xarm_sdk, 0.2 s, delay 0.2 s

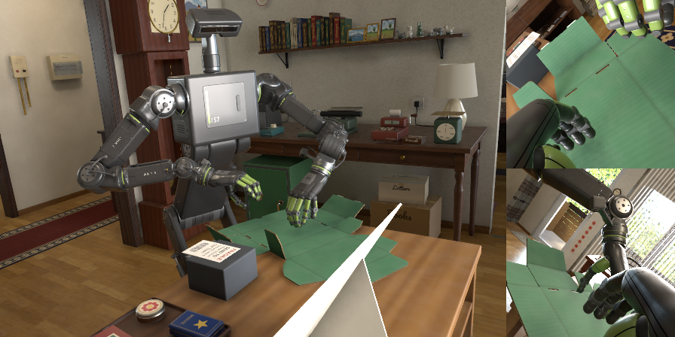R 331 -75 73, 37 38 -85, 61 59 53, 40, tips 15 21 124, 21 75 125, 4 77 125, -13 78 122, -28 80 109. L 485 10 33, -1 -1 -100, -3 100 -1, 60, tips 15 -10 124, 21 -84 125, 4 -85 125, -12 -85 122, -26 -83 111. Base. Camera 1386 -717 490, -82 52 -25, 55 83 -7
right.set_servo_cartesian([331.4, -75.4, 72.7, 148.1, -1.1, 134.4])
right.set_gripper_position(352)
right.move_thumb(15.2, 20.9, 124.0)
right.move_index(20.8, 74.7, 125.3)
right.move_middle(4.3, 76.8, 125.0)
right.move_ring(-12.7, 78.2, 122.0)
right.move_little(-27.7, 80.4, 108.9)
left.set_servo_cartesian([484.9, 9.7, 33.4, -179.7, -0.7, -178.1])
left.set_gripper_position(531)
left.move_thumb(15.1, -9.7, 124.3)
left.move_index(20.9, -84.4, 125.2)
left.move_middle(3.9, -85.0, 125.1)
left.move_ring(-12.4, -85.4, 121.6)
left.move_little(-26.5, -83.3, 110.7)
base.move(0.0, 0.0, 0.0)

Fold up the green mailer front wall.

right.set_servo_cartesian([317.8, -52.8, 29.7, 140.5, -0.8, 128.1])
right.set_gripper_position(416)
right.move_thumb(15.2, 15.4, 124.0)
right.move_index(20.8, 77.3, 125.3)
right.move_middle(3.5, 77.9, 125.0)
right.move_ring(-12.7, 78.0, 122.0)
left.set_servo_cartesian([483.9, 10.2, 13.3, -179.6, -0.6, -178.0])
left.set_gripper_position(535)
left.move_thumb(15.2, -9.3, 124.3)
left.move_index(20.9, -84.6, 125.2)
left.move_middle(3.9, -84.9, 125.1)
left.move_ring(-12.4, -84.6, 121.6)
left.move_little(-27.4, -86.9, 109.6)
base.move(-0.1, 0.0, 0.0)
